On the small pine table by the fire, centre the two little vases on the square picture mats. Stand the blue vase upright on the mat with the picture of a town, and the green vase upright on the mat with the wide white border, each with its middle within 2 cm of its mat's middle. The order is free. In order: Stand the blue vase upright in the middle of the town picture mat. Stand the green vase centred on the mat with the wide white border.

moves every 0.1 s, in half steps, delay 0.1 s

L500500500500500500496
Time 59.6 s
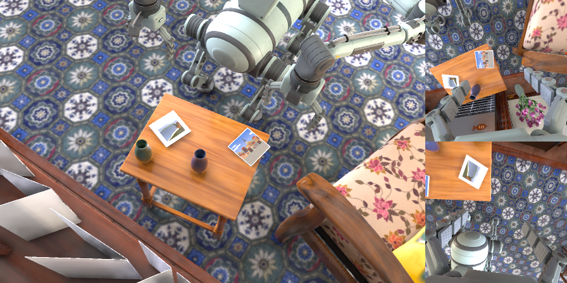C564 R471721434500600500416500555116e436671511 L564711375500600500584500445116e639662413

L484510500498500501500
L461526501492500506491
L434542501486500509500
L416554499481498510485
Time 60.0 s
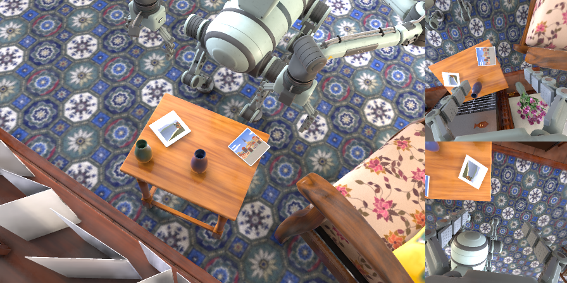C564 R471721434500600500416500555116e436671511 L558715375497600496584500446115e638663413

L405560501481500512500
L405560501480500514493
L406560499480500516500e452518485
L404560496480498516494e448518486
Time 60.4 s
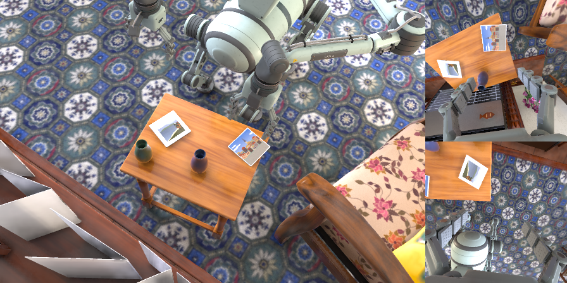C564 R471721434500600500416500555116e436671511 L538728375489598482584499446095e628667409

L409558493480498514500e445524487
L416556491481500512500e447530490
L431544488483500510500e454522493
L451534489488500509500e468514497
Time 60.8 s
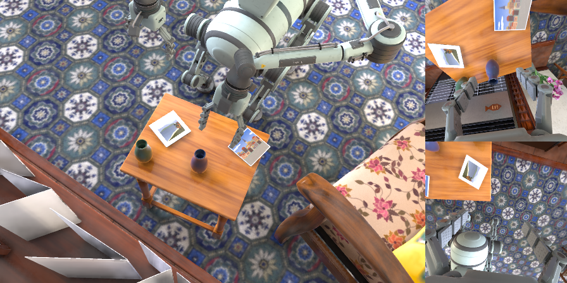C564 R471721434500600500416500555116e436671511 L519740373480593468585500447090e616672406

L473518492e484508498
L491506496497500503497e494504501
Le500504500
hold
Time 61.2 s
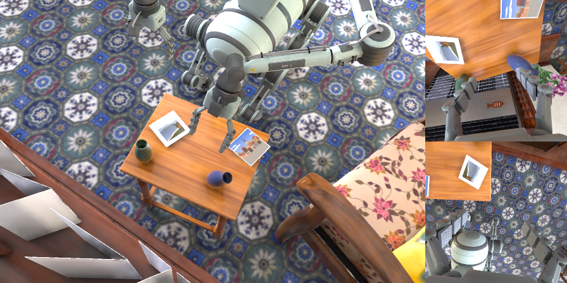C564 R471721434500600500416500555116e436671511 L514744372477591464585500447090e611674405

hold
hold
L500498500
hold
